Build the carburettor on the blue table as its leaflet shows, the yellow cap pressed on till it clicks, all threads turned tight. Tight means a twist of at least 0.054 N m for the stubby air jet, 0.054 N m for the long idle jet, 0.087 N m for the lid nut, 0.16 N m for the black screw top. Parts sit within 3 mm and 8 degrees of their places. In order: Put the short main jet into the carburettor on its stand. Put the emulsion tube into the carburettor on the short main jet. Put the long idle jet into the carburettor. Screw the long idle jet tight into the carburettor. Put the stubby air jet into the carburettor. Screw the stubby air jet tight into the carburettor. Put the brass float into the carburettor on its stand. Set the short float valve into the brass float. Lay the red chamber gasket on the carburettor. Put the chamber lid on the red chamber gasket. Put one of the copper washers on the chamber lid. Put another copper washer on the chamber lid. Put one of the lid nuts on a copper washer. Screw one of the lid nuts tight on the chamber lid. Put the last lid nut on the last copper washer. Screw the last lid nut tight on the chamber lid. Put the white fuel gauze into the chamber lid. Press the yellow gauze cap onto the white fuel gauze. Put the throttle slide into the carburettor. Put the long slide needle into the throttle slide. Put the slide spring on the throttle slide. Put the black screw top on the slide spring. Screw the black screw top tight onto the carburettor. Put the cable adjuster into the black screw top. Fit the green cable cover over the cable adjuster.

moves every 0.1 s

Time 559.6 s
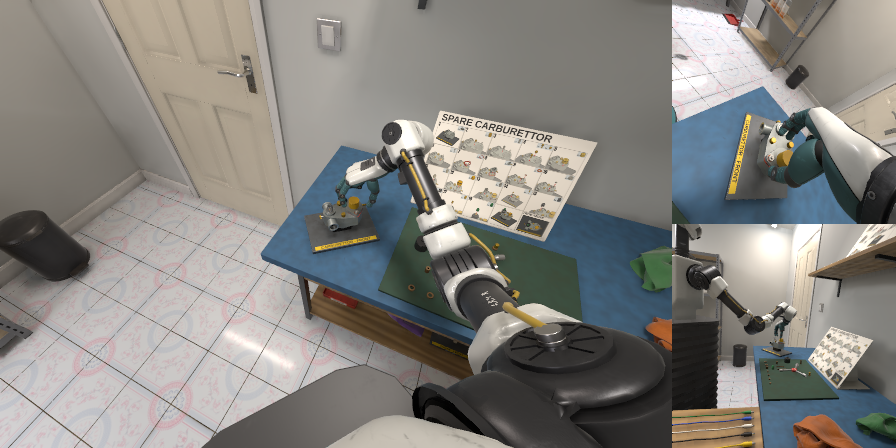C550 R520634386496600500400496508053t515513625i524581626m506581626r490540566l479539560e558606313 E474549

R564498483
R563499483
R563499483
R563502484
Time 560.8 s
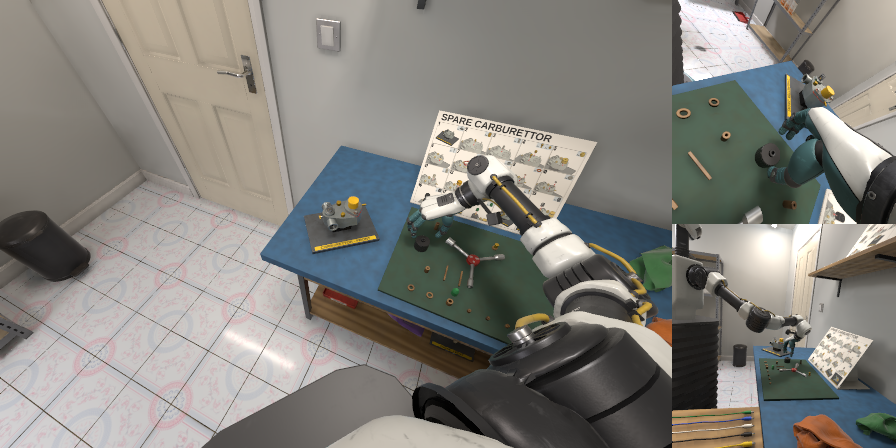C550 R566653375495600500400495508054t515512625i524582626m506581626r490540566l479539560e596593298 E474549

hold
hold
hold
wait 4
R499504499
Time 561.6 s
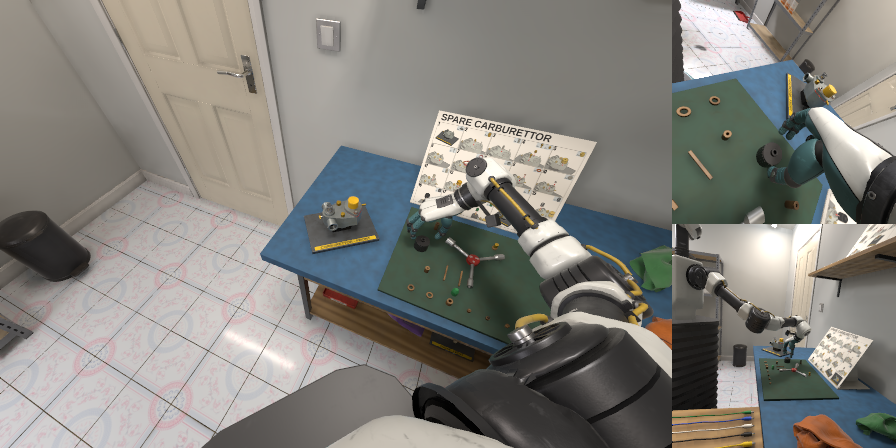C550 R566654375495600500400495507054t515512625i524582626m506581626r490540566l479539560e596594298 E474549

R498509500
R498512499
R498512499
R499511499
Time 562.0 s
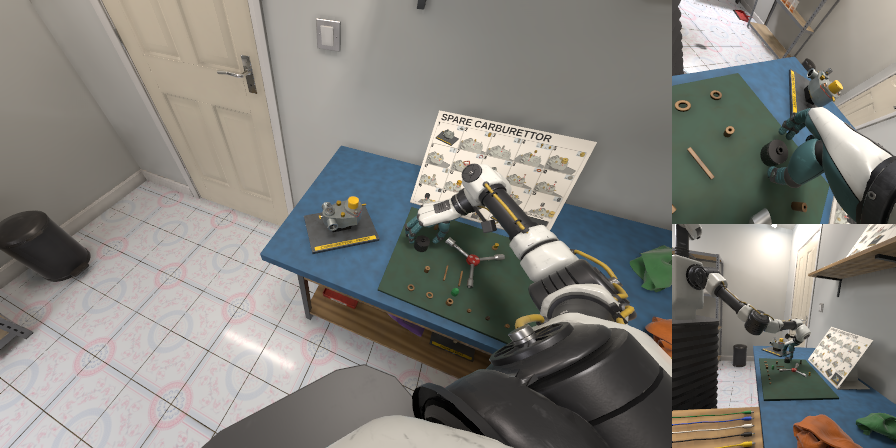C550 R566659375495600500400495508054t515512625i524582626m506581626r490540566l479539560e593597298 E474549

R499509499
R500504499
R499501499
hold
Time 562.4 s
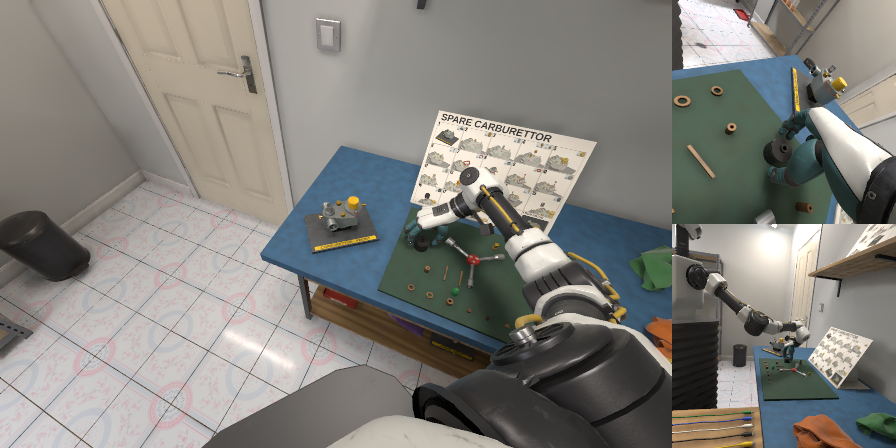C550 R566662375495600500400495507054t515512625i524582626m506581626r490540566l479539560e591598298 E474549

hold
Rt500505500i500495500m500494500
hold
Rt500506500i500495500m500494500
Rt500505500i500494500m500494500
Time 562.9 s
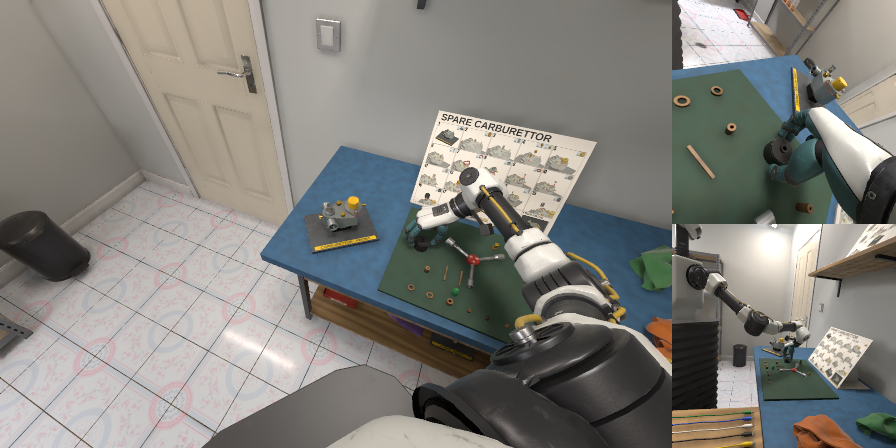C550 R566662375495600500400495507044t515517625i524577626m506575626r490540566l479539560e591598298 E474549

Rt500505500i500493500m500494500
Rt500505499i500493499m500494499
Rt500505499i500493499m500494499
Rt500502499i499498499m500498499
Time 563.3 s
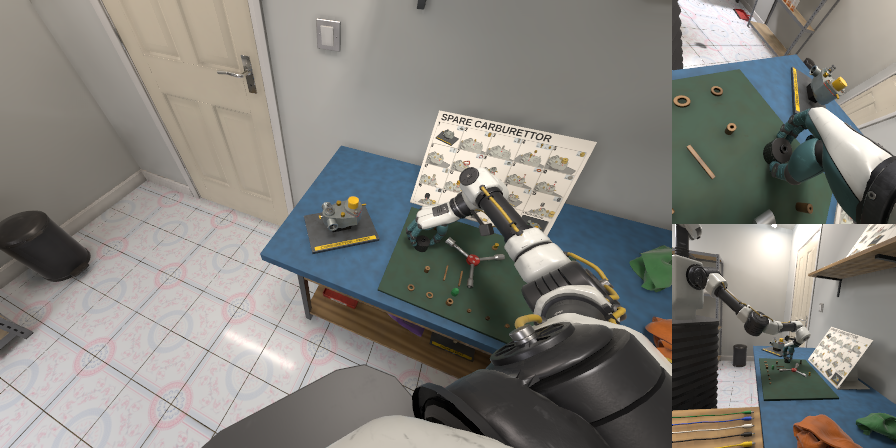C550 R566662375495600500400495507035t515520625i524570625m506570626r490540566l479539560e591598298 E474549

Rt500507499i499497500m500497499r500500499l500500499
Rt500511498i499496499m500497498r500500497l500500497
Rm500496499l501500497
Rr500500497
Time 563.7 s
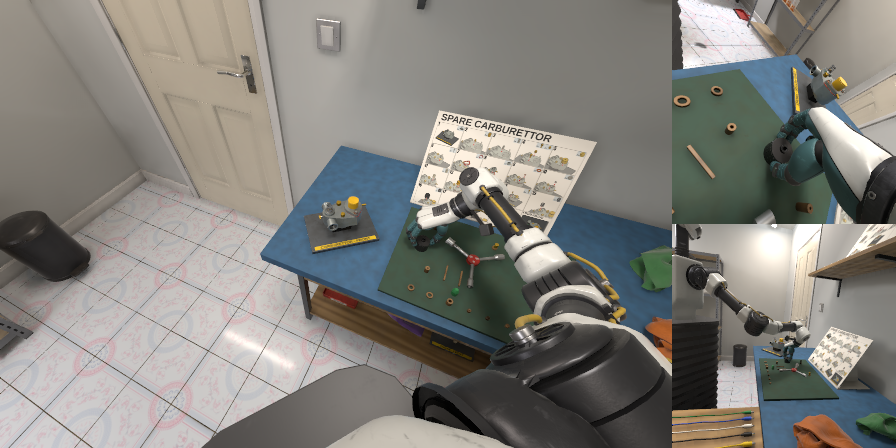C550 R566662375495600500400495508033t515521624i524570625m506570625r490540563l479539557e591598298 E474549

Rr500500497l501501497
Rt501509499
Rr500500497
Rr500500497l500500498
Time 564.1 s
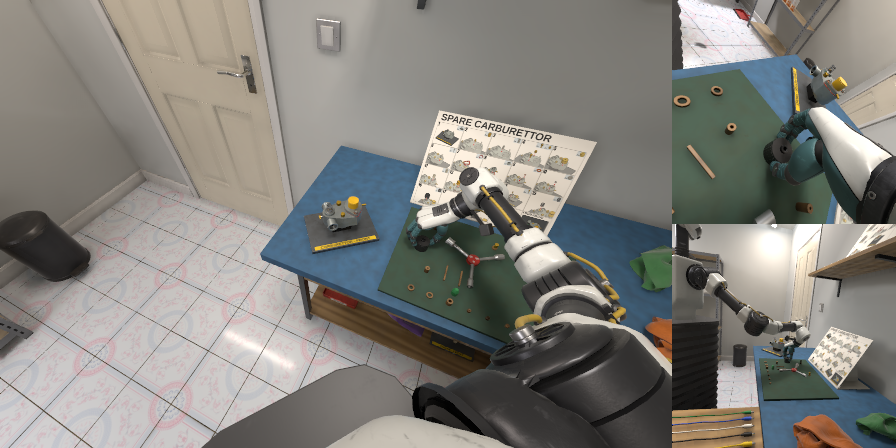C550 R566662375495600500400495507033t515521624i524570625m506570625r490540560l479540554e591598298 E474549

R499495499
R499490499r500501498l500500498
R499484499
R499478499
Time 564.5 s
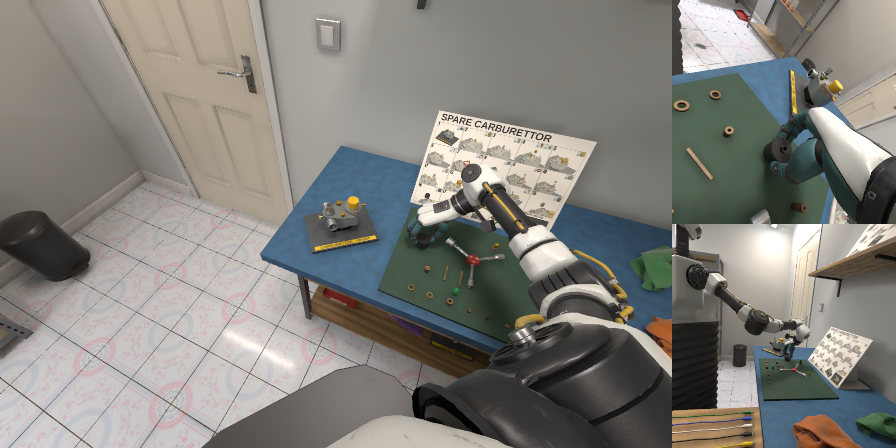C550 R566658375495600500400495508033t515521625i524570625m506570625r491541558l479540552e593597298 E474549

R496467500r499501499l500501499
R489452502
R477446504
R464448507r500501499l500501499
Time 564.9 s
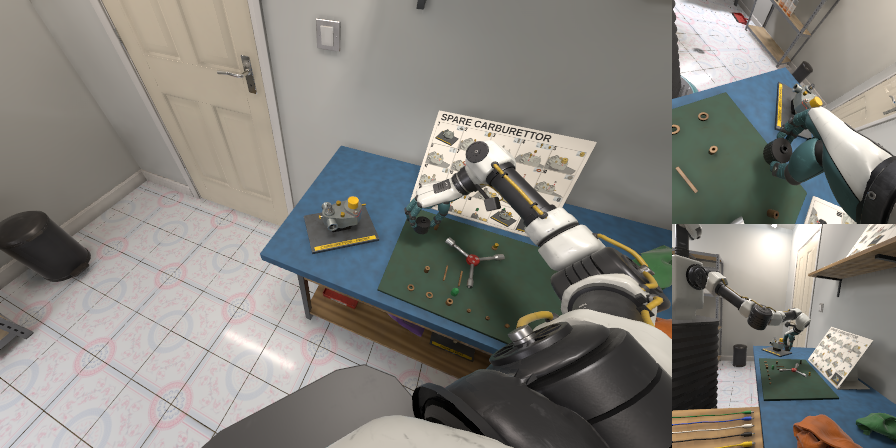C550 R559640376496600500400496507033t515521625i524570625m506570625r490542557l478541551e598589299 E474549

R451459510
R442472513
R436484515
R434493516
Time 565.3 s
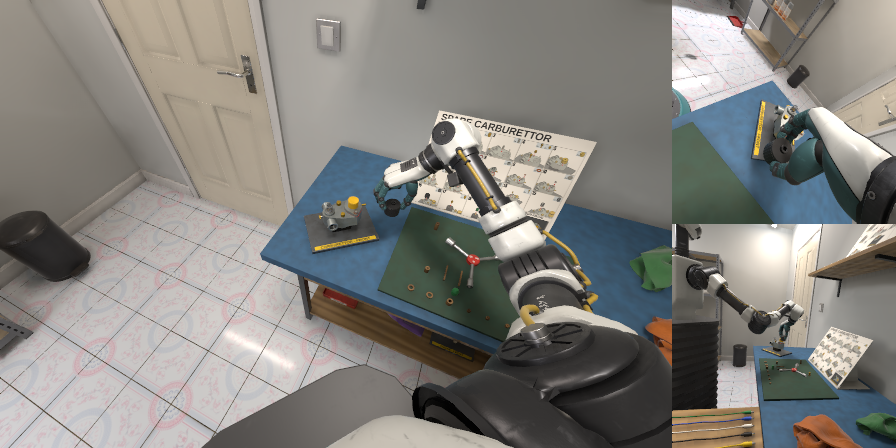C550 R536630382495600500400495508033t515521625i524570625m506570625r490542556l478542551e584598306 E474549

R433497515
R434498514501499500500
R436498514
R440498513
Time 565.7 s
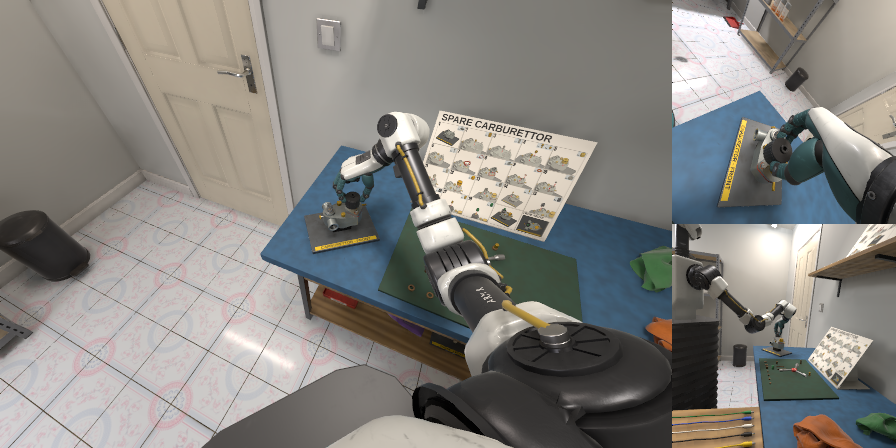C550 R510630388495600500400495507033t515521625i524570625m506570625r490542556l478542551e555605314 E474549

R450499510
R466501507
R483504503
R494507500
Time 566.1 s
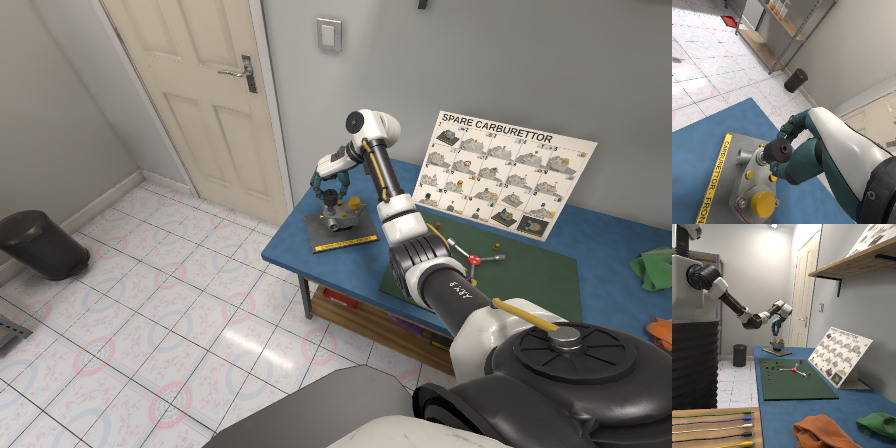C550 R498632391495600500400495507033t515521625i524570625m506570625r490542556l478542551e540604317 E474549

R499507499
hold
hold
R499498498
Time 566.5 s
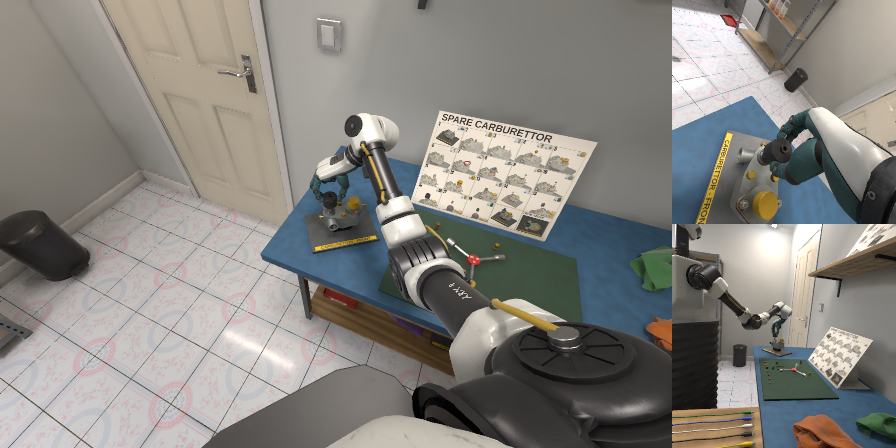C550 R498633391495600500400495507033t515521625i524570625m506570625r490542556l478542551e539605317 E474549

hold
hold
R500498499
hold
R500498499
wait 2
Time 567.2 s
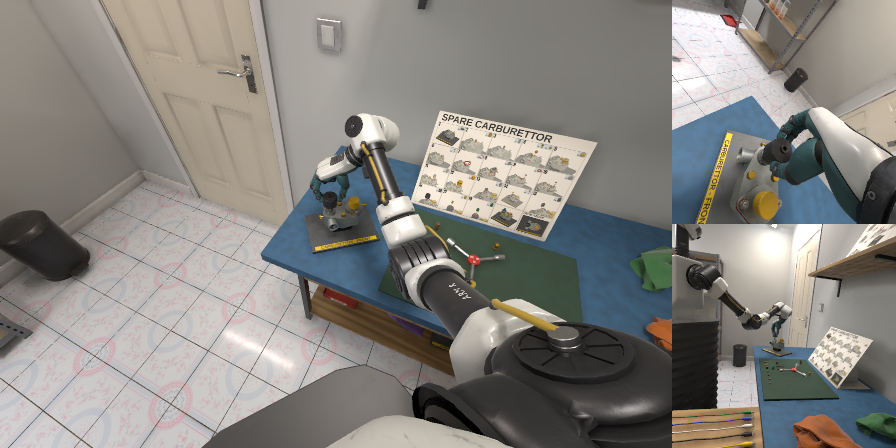C550 R498634391495600501400495507033t515521625i524570625m506570625r490542556l478542551e539605317 E474549

R499500499
R499503499501500499500
R499506499
R499508498
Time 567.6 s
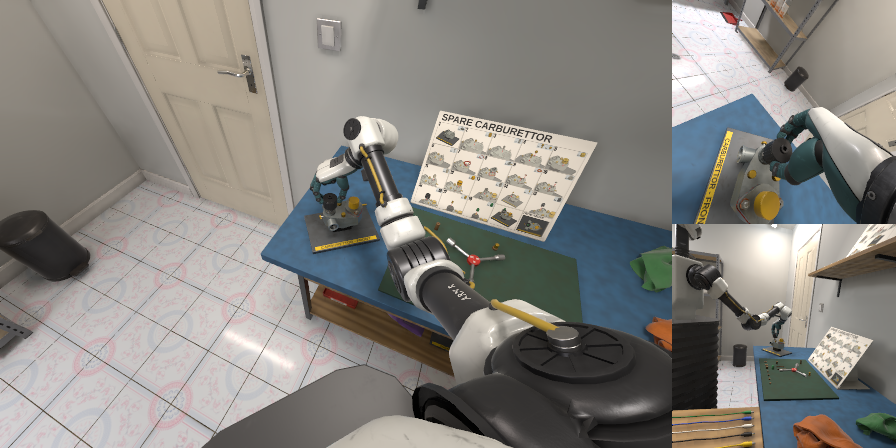C550 R498636391496600501400496507033t515521625i524570625m506570625r490542556l478542551e539605316 E474549

R500509498
R500509498
R500508499
R499507499
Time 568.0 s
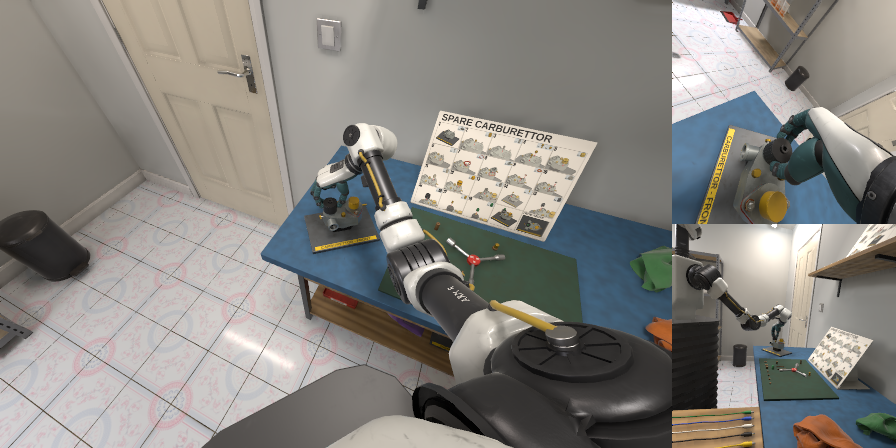C550 R498640391496600501400496507033t515521625i524570625m506570625r490542556l478542551e539606316 E474549

R499504498
hold
hold
hold
R500499499
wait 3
R500499499499503501500
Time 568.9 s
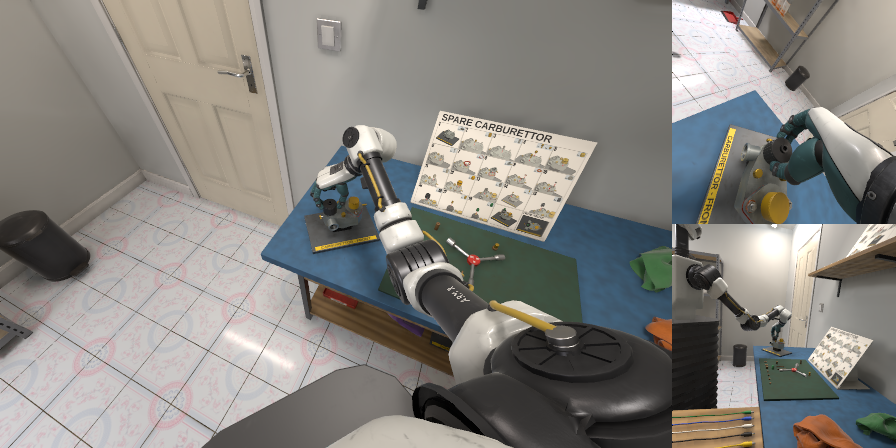C550 R498641391496600501400496507033t515521625i524570625m506570625r490542556l478542551e539606316 E474549

R500499499499518501500
R500499499500534501500
R500499498500546500500
R499499498500552500500
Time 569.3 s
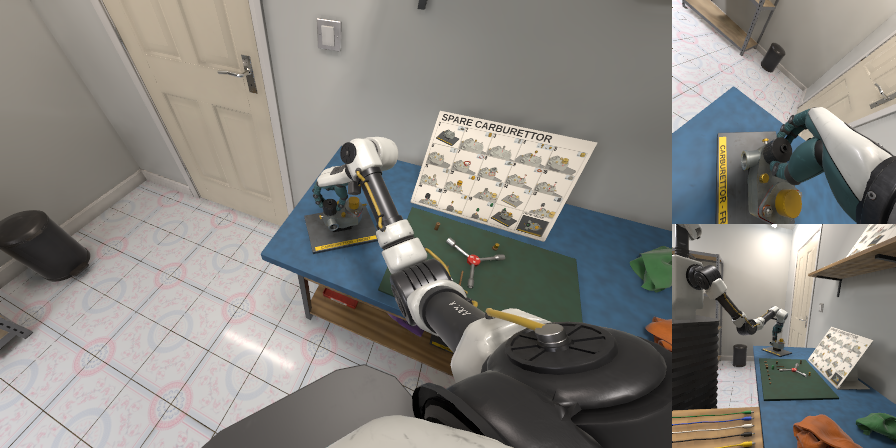C550 R498641391496600502411495545033t515521625i524570625m507570626r490542556l478542551e540614308 E474549

R499499498500556500500
R499499499501556500500
R499498499501555500500
R499498499500555499500t502509498m499495498r500501500
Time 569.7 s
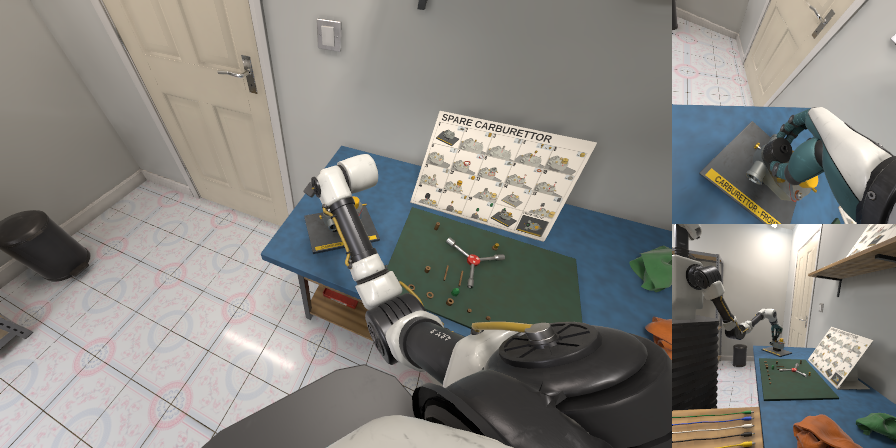C550 R498641392498600504467495594033t515521625i524570625m507570626r490542556l478542551e528621295 E474549

R499498499500556499500
R498498499500556499500
R498498499501555499500
R498497499501555499500
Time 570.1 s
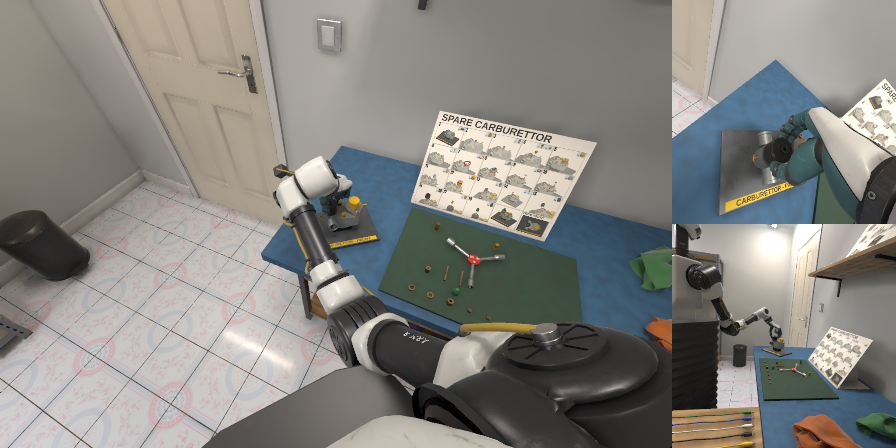C550 R499641391501600504542496591033t515521624i524570625m506569625r490543556l478542551e512617294 E474549

R498497499500555499500
R499497499500554499500
R499497499500550499500
R499497499500544500500t502508499i500496500m500496499
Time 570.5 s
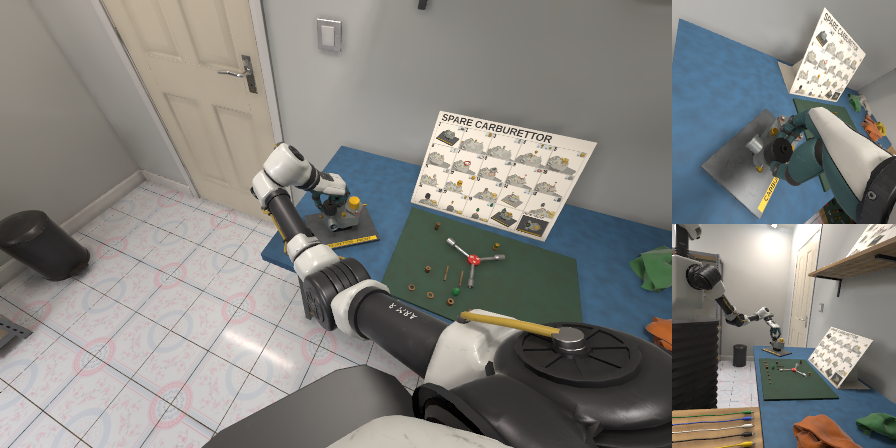C550 R499641391504600502592495539033t515521624i524570625m506570625r490543556l478542551e503602306 E474549

R499496499500529500500t501503500i500498500m500498500
Rt500499500i500501500m500501500
R499497498500503500500t500497500i500503500m500502500
R499497498500501500500t501497500i500503500m500503500
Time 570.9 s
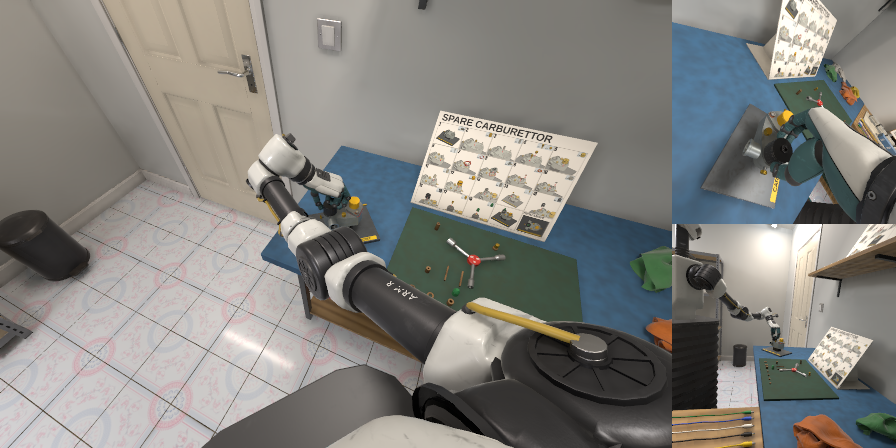C550 R499641391505600500599495514036t514520624i524571626m506571625r490543556l478542551e501594312 E474549

hold
Rt500499500i500502500m500503500r500499501l500499501
Rr500500503
R500498499501494500500i499502500r500499504l500499504
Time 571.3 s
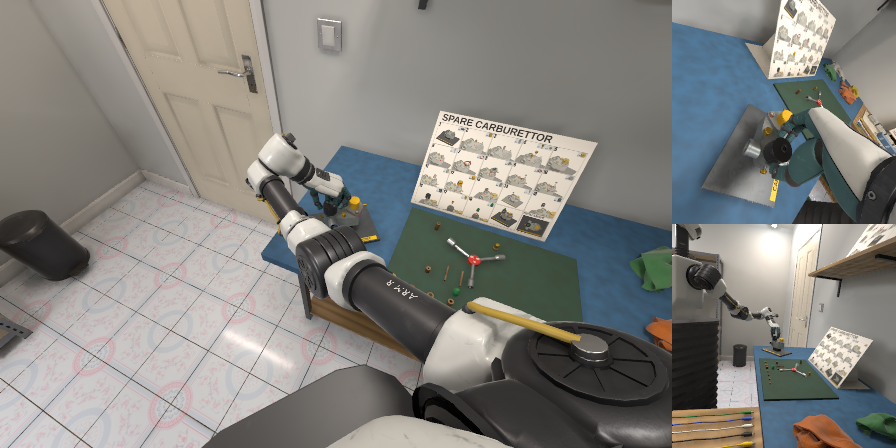C550 R498640391505600500599495513041t515518624i524574626m506575626r490542557l478541551e501593312 E474549

R500499499501480500500r500499503
R500499498500467500500m501500500r500497504l501499506
R500498498500456500500r500498504
R500498498500450500500l500500503
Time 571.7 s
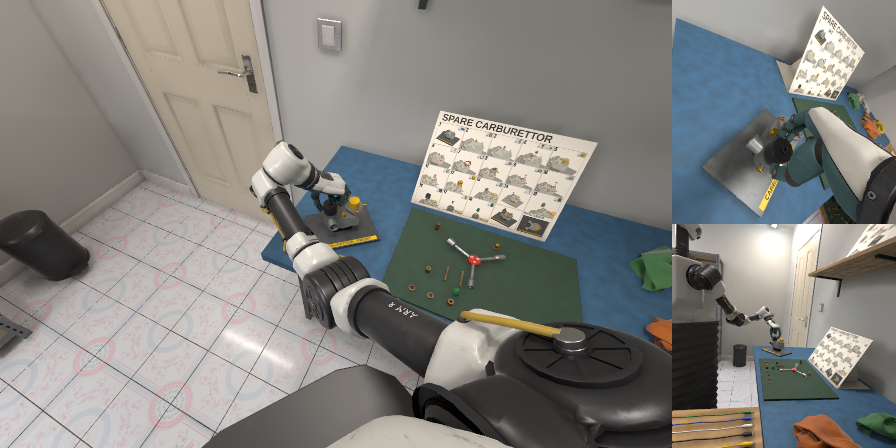C550 R498640391503600502585496552042t515518624i523575626m506575625r490540562l479539557e504606303 E474549

R501499498501446499500r500500502l500500502
R501498499501445500500r500500502
R501498499501443500500
R500498499501444500500t501500500r500500502
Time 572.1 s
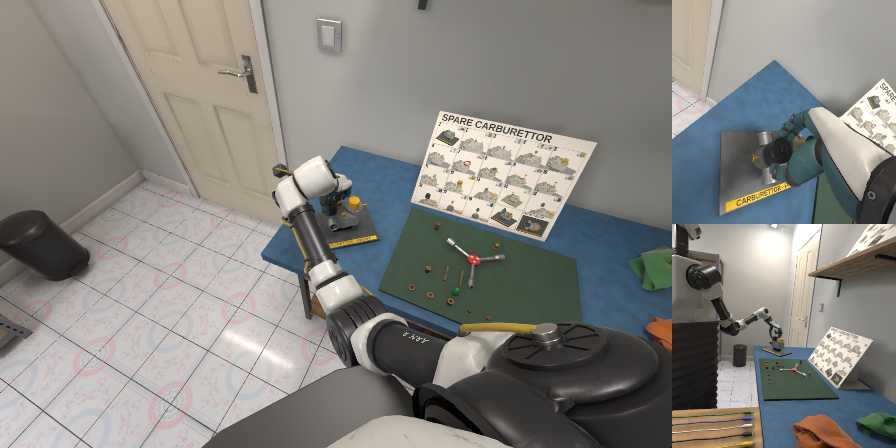C550 R499640391501600504525496597042t514518624i523575626m507575625r490540565l478539559e515619293 E474549

R500498499501445500500
R499498499500445500500
R499498499500446500500
R500498499500445501500
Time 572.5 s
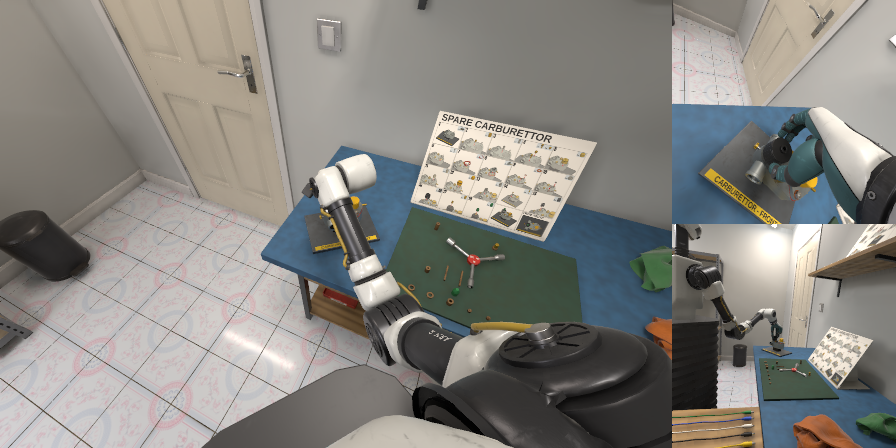C550 R498641391499600505450495587042t515518624i523575626m507575625r490540566l478539559e531621297 E474549

R500498499499445501500
R500498499499444501500t500502500i500497500m500497500
R500497499499446501500t500505500i500494500m500495500
R500497499499449501500m500495500
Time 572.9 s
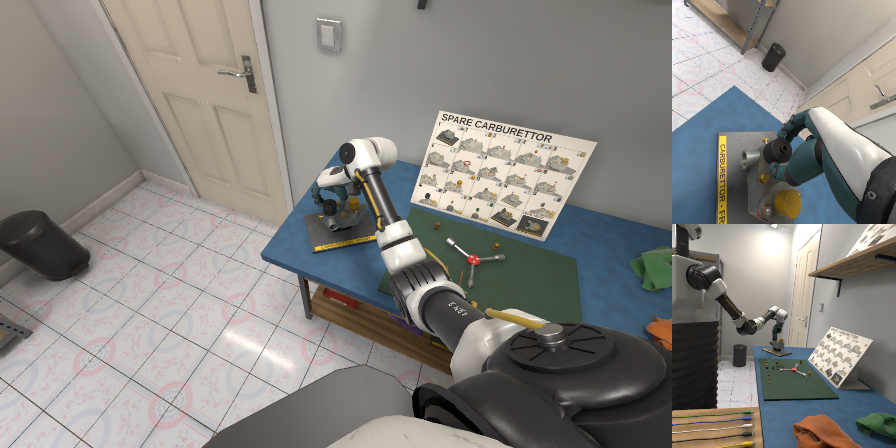C550 R498641391496600502404496527038t515519624i523573626m507573625r490540566l478539559e540611311 E474549

R500497499499454500500t500504500i500494500m500495500
R500497499499462500500t499501500i500498500m500499500
R500497499500468500500t499505499i500496499m500497499r500501499
R500497498500475500500t499509498i500495498m500496498r500500497l501500497
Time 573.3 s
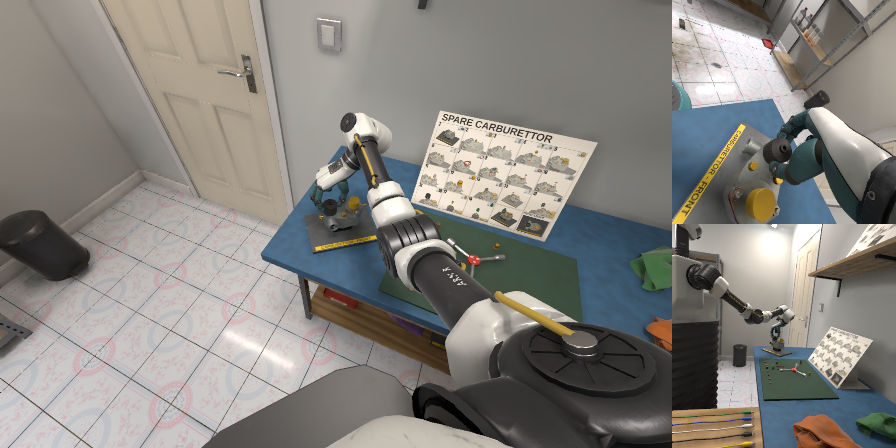C550 R498641391495600499404495472035t516521625i524571626m507571626r490540566l478539559e533595324 E474549

R500497498500485500500
R500497498500498500500t500509499i499493499m500495499r500500497
R500497498500513500500i499494499r500500497l500500498
R501497498500523500500r500500497l500500498
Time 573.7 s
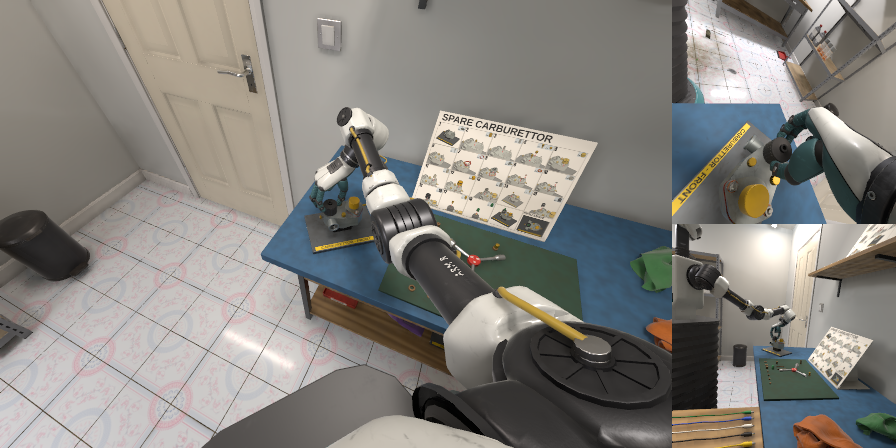C550 R498641391495600498406495466034t515521624i524570626m507570626r490540562l479540556e532592325 E474549

R500497498500529500500t501509498r500500497l500500498
R500498498500536500500r500500497l501501498
R500498498500542500500
R500498498501548500500m499495498r500501497l500501498
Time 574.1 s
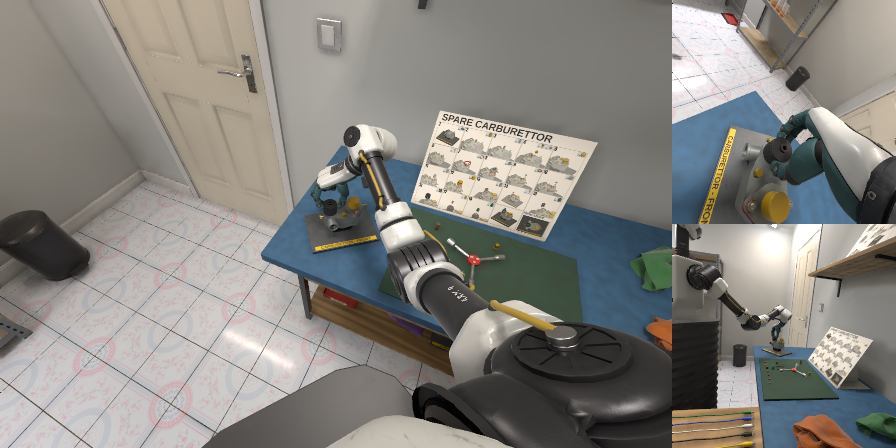C550 R498641391496600500401496515033t514522624i524571626m507570626r491540559l479540553e540608314 E474549

R499498498501553500500
R499498498500555500500
R499498498500555500500t502509499r499501499l500501499
R499498499500554500500
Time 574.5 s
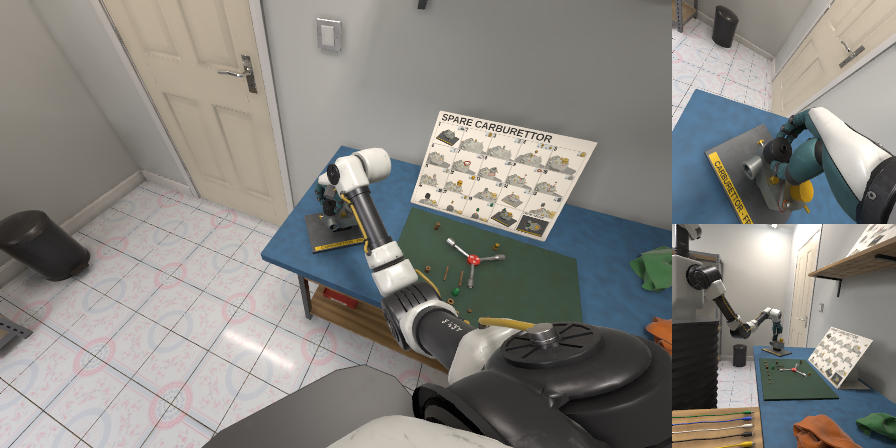C550 R498641391497600503438495578033t515522624i524570626m506570625r490541557l479541552e535619299 E474549

R499498499501554500500
R499498499500554499500r500502499l500500499
R498498499500556499500
R498498499500556499500
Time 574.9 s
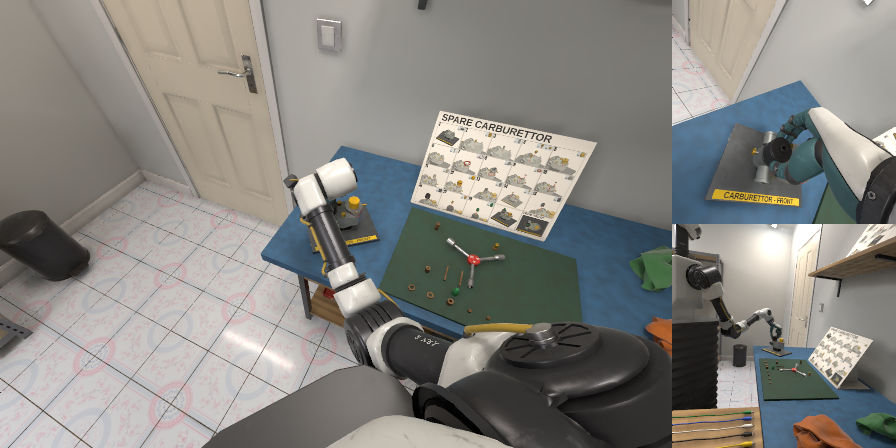C550 R499641391499600505509496599033t515521625i524570626m506569625r490543556l478542551e518620293 E474549

R498498499500556499500
R498498500499556499500
R498498500499556499500
R498498499499553499500t504510498
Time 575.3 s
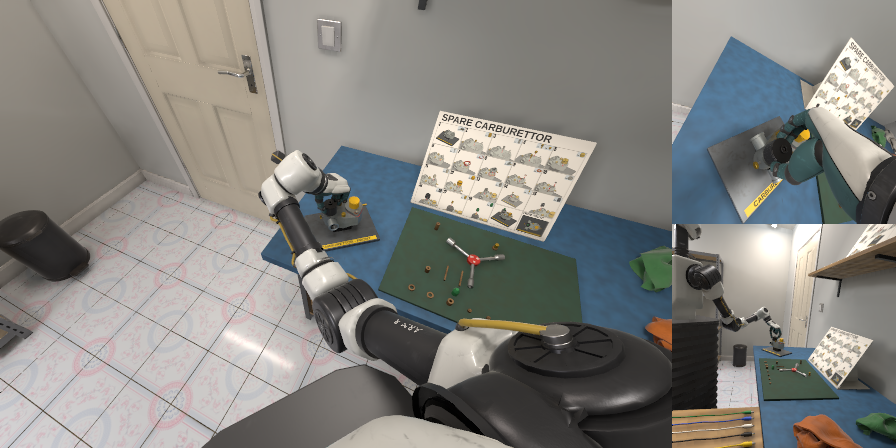C550 R499641392502600503577496564033t514521625i524569625m506569625r490543556l478542551e506610300 E474549

R499498499499547499500
R499498499499539499500t504507498i499496499m500497499
R499497499499525499500t501502500i500499500m500499500
Rt500499500i500501500m500501500
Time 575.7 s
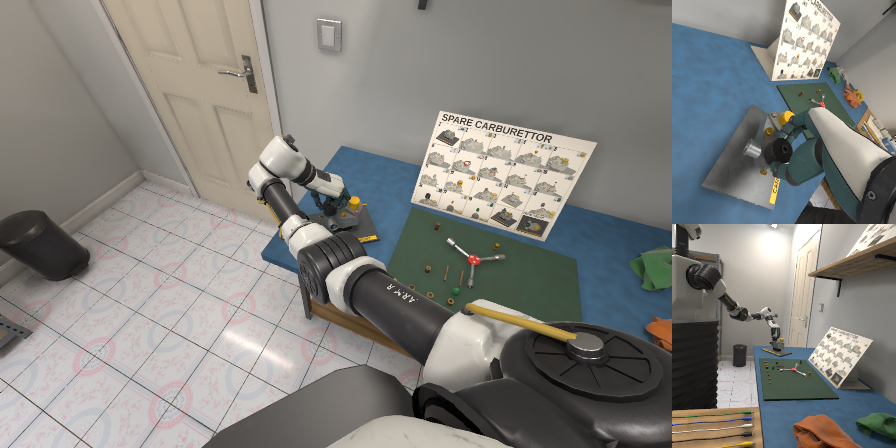C550 R499641391505600501599495515034t514521624i524570625m506570625r490543556l478542551e501595312 E474549

Rt500497500i500503500m500503500
R499498498500500500500t500496500i500505500m500504500
hold
Rt500499500m500503500r500498502l500499502
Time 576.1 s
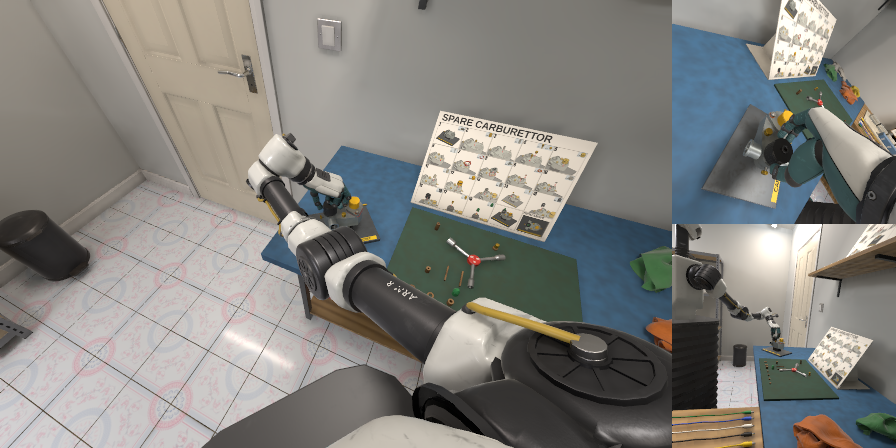C550 R499641391505600501599495514042t514517624i524574626m506574625r490543556l478542551e501594312 E474549

R500498498t501501500r500499504l500499503
Rr500497505l501498506
Rm501500500r500499506l500500504
R500498499500492500500r500500504l500500502
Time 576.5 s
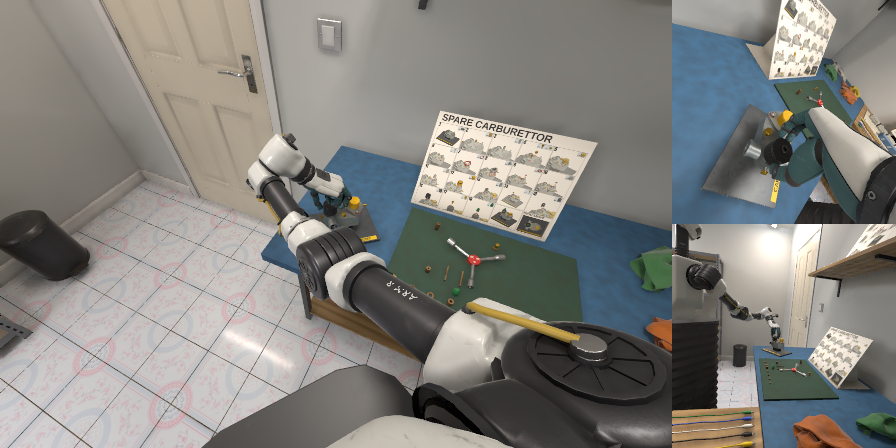C550 R499641391505600501599495514042t514518624i524575626m506575625r490540561l478540556e501594312 E474549

R499498499500477500500r500500504l500500502
R499499497500464500500r500500502
R500498497500455500500r500500502
R501498498500449500500l500500501
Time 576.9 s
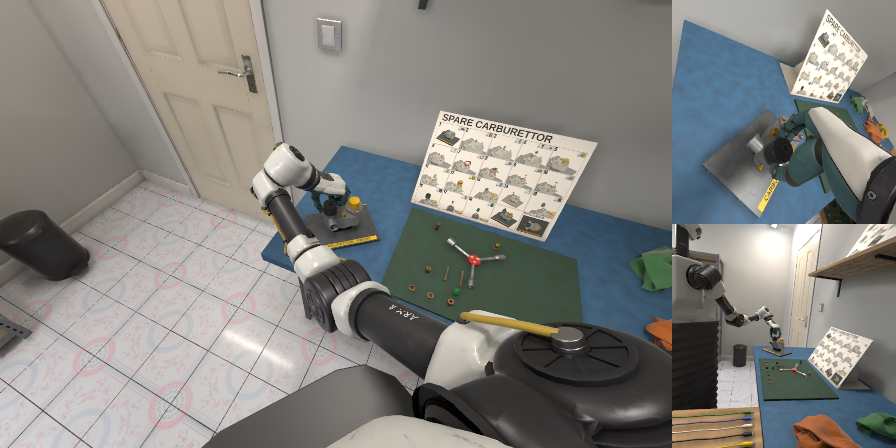C550 R498641391503600502583496555042t515518624i524575626m507575625r490540565l478540558e505607302 E474549

R501498499501446499500r500500501l501500501
R501499499501444499500
R500498499501444500500
R500498499501444500500l500499501
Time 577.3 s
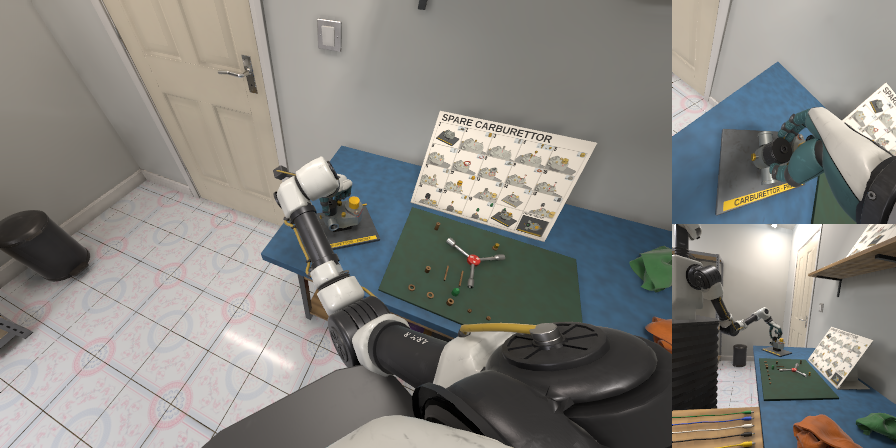C550 R499641391501600504521496598042t515518624i524575626m507575625r490540566l479540559e515619293 E474549

R500498499501445501500
R500498499500445501500
R499498499500445500500
R499498499499445500500
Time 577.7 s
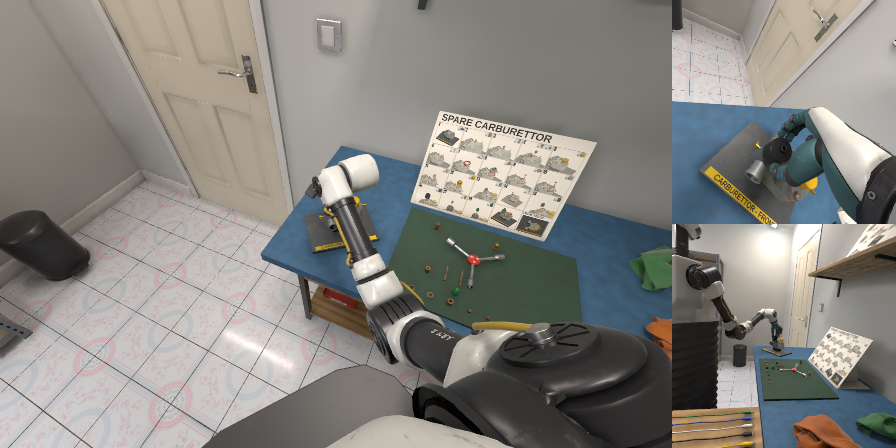C550 R498641391498600505447495585042t515518624i524575626m507575625r490540566l479539559e532620298 E474549

R499498499499445501500
R500497499499444501500t500505500i500495500m500495500
R500497499499446501500
R500497499499449501500t500505500i500494500m500495500
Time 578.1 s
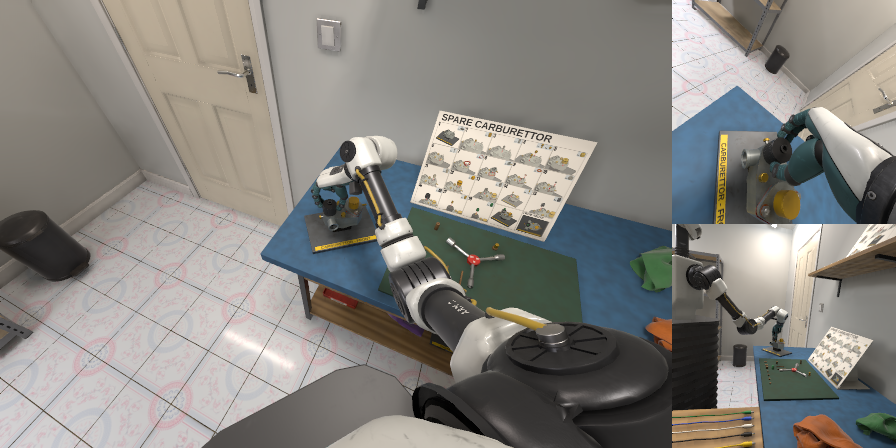C550 R498641391496600502403496524036t515520624i524572626m507572625r490540566l479539559e540610312 E474549

R500497499499456501500t500499500i500494500m500495500
R500497499499464500500t500503499i500498499m500498499
R500497498500469500500t500508499i499496499m500497499r500500498l500501498
R501497498500476500500t500511498r500500497l501500497
